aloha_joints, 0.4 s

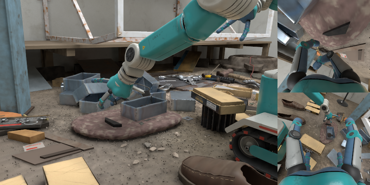R joints 38 34 -28 109 81 -56 63, 448 -44 379, 4 89 -46, 87 -26 -42, 126, tips 0 -73 123, 72 0 123, 0 72 123, -72 0 123. L joints 35 14 9 56 -4 -28 23, 571 411 103, 59 19 -79, -75 -23 -62, 61, tips 0 -23 84, 23 0 123, 0 -98 106, -23 0 123. Torso joints 13. Camera -106 763 339, 79 -56 -25, -57 -82 2
[0.609, 0.245, 0.153, 0.977, -0.067, -0.487, 0.409, 0.49, 0.000, -0.023, 0.084, 0.023, 0.000, 0.123, 0.000, -0.098, 0.106, -0.023, 0.000, 0.123, 0.659, 0.602, -0.494, 1.900, 1.405, -0.969, 1.105, 1.00, 0.000, -0.073, 0.123, 0.072, 0.000, 0.123, 0.000, 0.072, 0.123, -0.072, 0.000, 0.123, 0.013]

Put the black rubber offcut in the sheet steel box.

[0.647, 0.266, 0.127, 0.916, 0.002, -0.535, 0.377, 0.49, 0.000, -0.023, 0.085, 0.024, 0.000, 0.124, 0.000, -0.098, 0.107, -0.024, 0.000, 0.124, 0.659, 0.602, -0.494, 1.900, 1.406, -0.969, 1.105, 1.00, 0.000, -0.073, 0.123, 0.072, 0.000, 0.123, 0.000, 0.072, 0.123, -0.072, 0.000, 0.123, 0.013]
